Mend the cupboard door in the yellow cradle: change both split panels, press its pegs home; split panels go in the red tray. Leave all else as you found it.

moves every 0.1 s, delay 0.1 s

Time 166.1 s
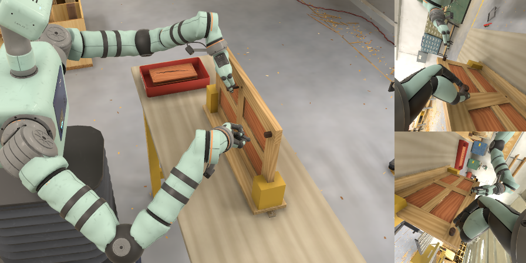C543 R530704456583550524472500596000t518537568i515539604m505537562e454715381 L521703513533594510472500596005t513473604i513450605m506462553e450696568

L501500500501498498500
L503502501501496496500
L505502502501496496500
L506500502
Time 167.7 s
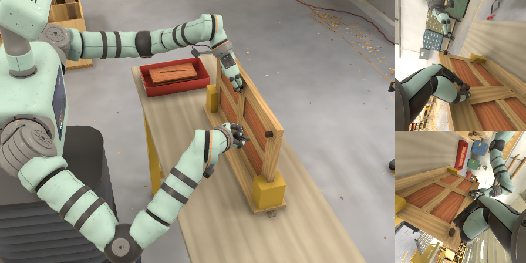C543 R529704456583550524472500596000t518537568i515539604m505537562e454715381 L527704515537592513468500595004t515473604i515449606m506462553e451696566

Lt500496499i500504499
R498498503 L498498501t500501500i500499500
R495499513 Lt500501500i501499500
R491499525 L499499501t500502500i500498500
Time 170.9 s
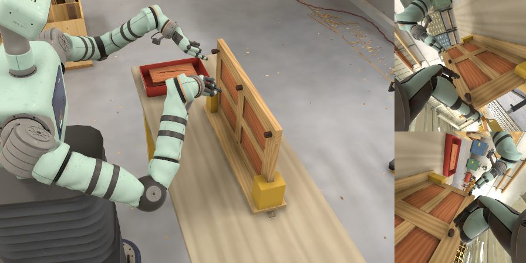C543 R513704510583550524472500596000t518537568i514541604m505537562e465717419 L499704567583550524472500596059t512511603i513414605m505463562e402720599

hold
Ri500501500
R498498498 L498498497
R498498497 L498498496
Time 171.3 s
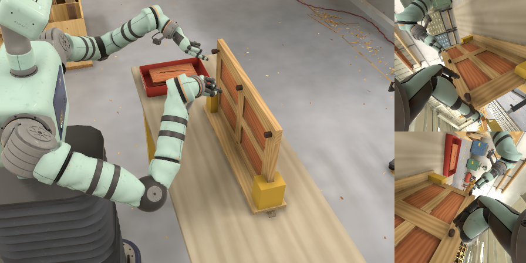C543 R513704510583550524472500596000t518537568i515539604m505537562e465717419 L499704567583550524472500596059t512511603i513414605m505463562e401720599

Ri500499500
Ri500498500
hold
Ri500501500
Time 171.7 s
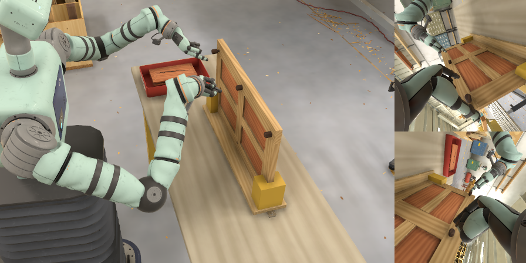C543 R512704510583550524472500596000t518537568i514540605m505537562e465717419 L499704566583550524472500596059t512511603i513414605m505463562e401720599

Ri500501500
hold
Lt503498501i500496498m500500501
Ri500501501 Lt526482502i501490496m499499512
Lt547457492i505477488m498480536
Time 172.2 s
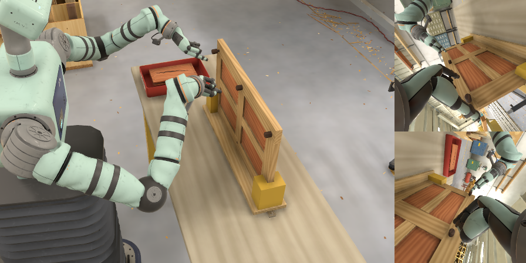C543 R512704510583550524472500596000t518537568i515538604m505537562e465717419 L499704566583550524472500596059t514510604i513413605m505463563e401720599

Lt547433475i508470480m498437539
Ri499502501 Lt519423461i508473479m499411512
Lt491438465i505485486m500426489
hold
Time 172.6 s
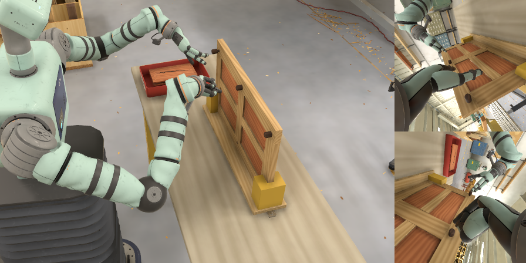C543 R512704510583550524472500596000t518537568i515540604m505537562e465717419 L499704566583550524472500596039t568450584i520387590m503410607e401720599

Lt489490495i500501501m500494494
Lt495503505i495516513m500517511
Lt494517510i492543522m500554516
Lt485528510i494564518m501581491
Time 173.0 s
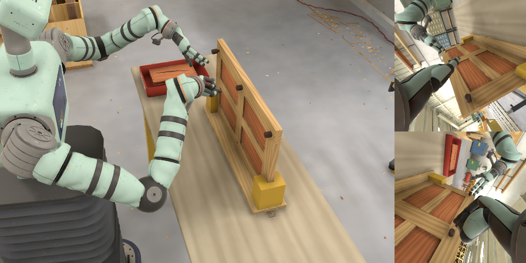C543 R512704510583550524472500596000t518537568i514540604m505537562e465717419 L499704566583550524472500596022t551417565i521386589m503378592e401720599

Lt475536502i497556507m502570463
Lt476532494m503538459
Lt482523493
Lt490512496i500505499
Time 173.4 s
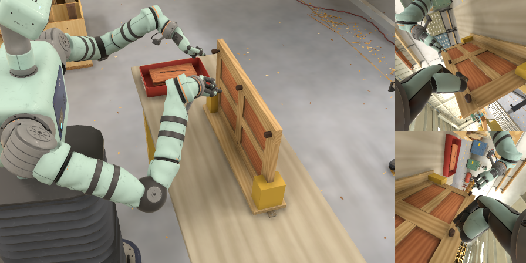C543 R512704510583550524472500596000t518537568i514540604m505537562e465717419 L499704566583550524473500596000t528450572i514454606m505462570e401720599

Lt495503498i500503499m500500498
R498498494499500501500 L503498500t498501499i500503499m500500499
R497496484498500505500e501498491 L511499502t499501499
R496495472498500509500 L515499503t499501499
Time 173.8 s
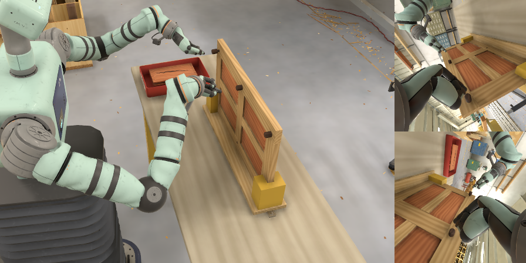C543 R512704509583551524472500596000t518537568i514540604m505537562e465717418 L500704566583550524473500596000t519462568i514459605m505463563e402720599

R495494463497500512500 L515498503
R495493458496500513500 L513498502
R495493457496500514500 L512498502
R495494462496500513500 L512498503i500500501
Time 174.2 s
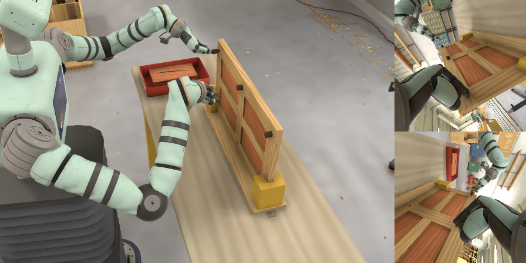C543 R510702495574564521472500596000t518537568i515540604m505537562e466713407 L507704568583550524473500596000t518463567i515461604m505464563e407719597

R497495470497500511500 L514499505i500498501
R500498481498500508500 L515501506
R503500492
R505501500499500502500e500500501 L509502505i499493503
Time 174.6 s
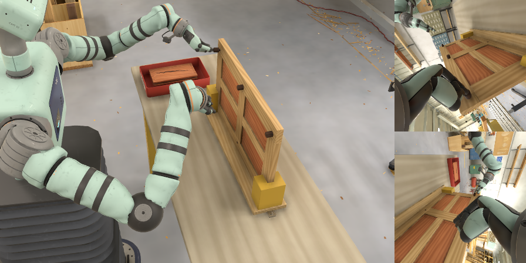C543 R507700480563575518472500596000t518537568i515540604m505537562e466707397 L508703568583550524473500596000t518464568i516468601m505464563e410718596

L500502503i498490504
L489501500i498489504e489505502
L478499495i498490503
L471496491
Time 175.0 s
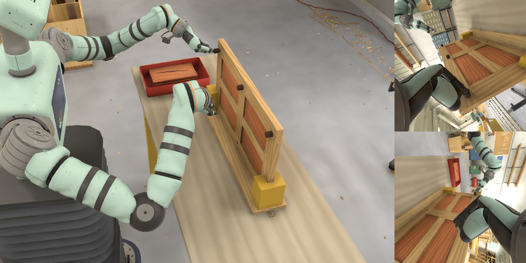C543 R509701481562577518472500596000t518537568i515540604m505537562e466707397 L507704568583550524472500596000t518463567i515460604m505464563e408719597

L472495491i500499500
L480496494i500501500
L491498497
Li500499500
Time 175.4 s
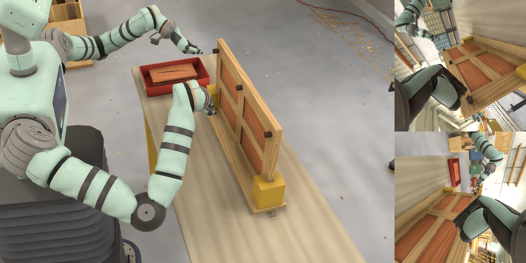C543 R508701481562576518472500596000t518537568i515540604m505537562e466707397 L497703565583550524472500596000t518463567i515461604m505464563e400719599

hold
hold
Li500501500
L499498499
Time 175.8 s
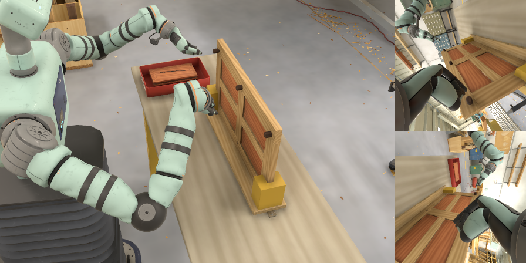C543 R509701481562577518472500596000t518537568i515540604m505537562e466707397 L497703565583550524472500596000t518463567i515460604m505464563e400719599

L507499501i500501500
L516500504i500499500
L521501505i500499500
L521501505e517502492
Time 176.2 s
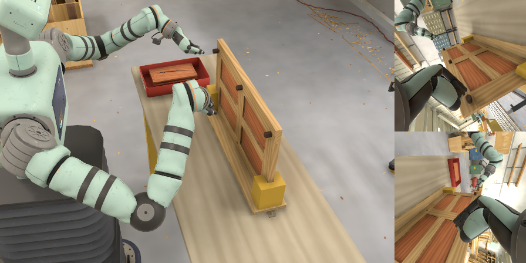C543 R508701481562576518472500596000t518537568i515540604m505537562e466707397 L500703566583550524473500596000t518463567i515461604m505464563e402719599

R499498499 L517499504
L513498503i500499501
L511498503
L513499504i499498501
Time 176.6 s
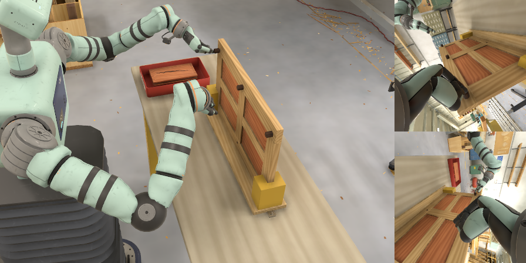C543 R508701481562576518472500596000t518537568i515540604m505537562e466707397 L508704568583550523473500596000t518463567i515463604m505464563e408719596

L512500505i499496502
L510500505i498493503
L502500504i499494502
L492499501i498492503
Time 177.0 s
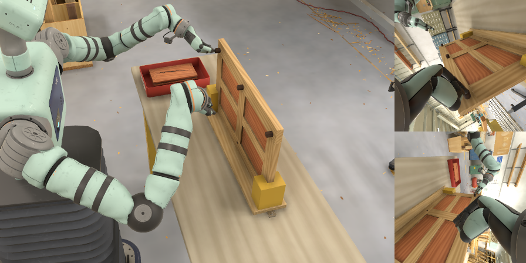C543 R507700480562576518472500596000t518537568i515540604m505537562e466707397 L509704568583550524473500596000t518463567i516466602m505464563e410718596

R502500501 L481499496500499500500
L470497491i499495502e480504506
L469494490i500499500
L475495492i500501500
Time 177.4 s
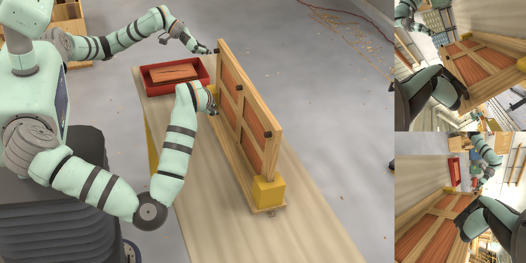C543 R510701482562577517472500596000t518537568i515540604m505537562e466707397 L503704567583550525471500596000t518463567i514459605m505464563e404719598

L486498495
hold
hold
hold
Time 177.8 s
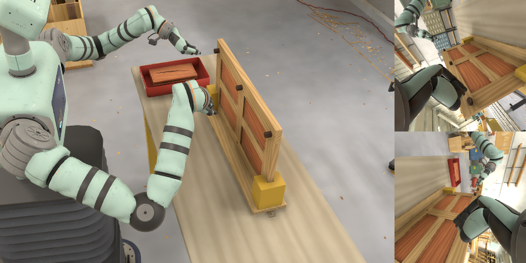C543 R509701481562576518472500596000t518537568i515540604m505537562e466707397 L497703565583550525472500596000t518463567i514460605m505464563e400720599

hold
hold
L493496500499500503500
L488495502498500507500
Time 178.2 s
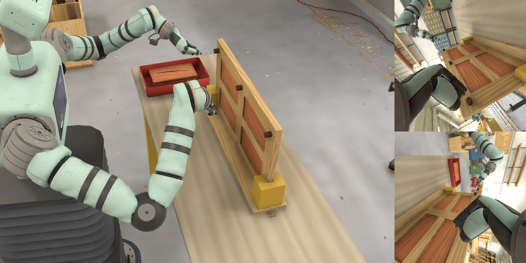C543 R509701481562576518472500596000t518537568i515540604m505537562e466707397 L497703565583550525472500596000t518463567i514460605m505464563e400719599

L484494505497501511500
L482494506496501513500
L480493505496500514500
L480493505496500514500
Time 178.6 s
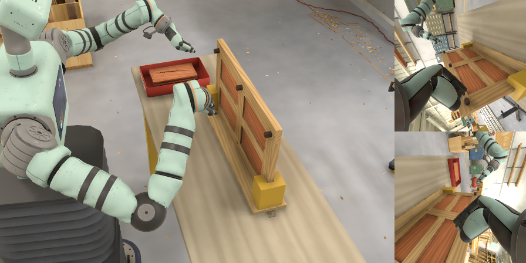C543 R509701481562576518472500596000t518537568i515540604m505537562e466707397 L489702567573565521472500596000t518463567i514460605m505464563e395708606

L484494504497501511500e496482507
L489496502498501508500
L494497501499500505500
hold
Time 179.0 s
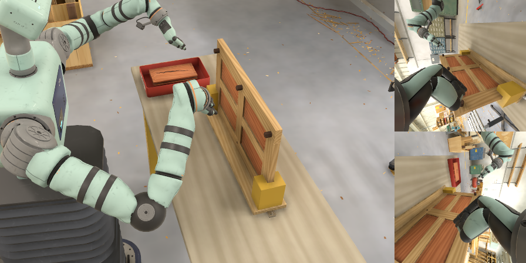C543 R509701481562576518472500596000t518537568i515540604m505537562e466707397 L483701569563576518473500596000t518463567i514460605m505464563e394702609

hold
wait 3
L500499499
hold
L500499499
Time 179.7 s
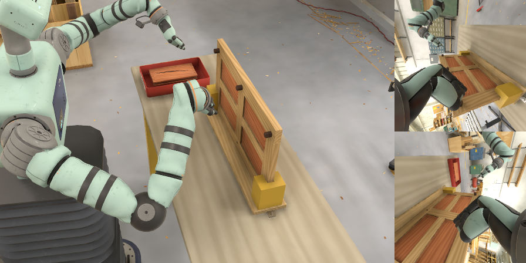C543 R509701481562576518472500596000t518537568i515540604m505537562e466707397 L483701569562576518473500596000t518463567i514460605m505464563e394701609

hold
hold
hold
hold
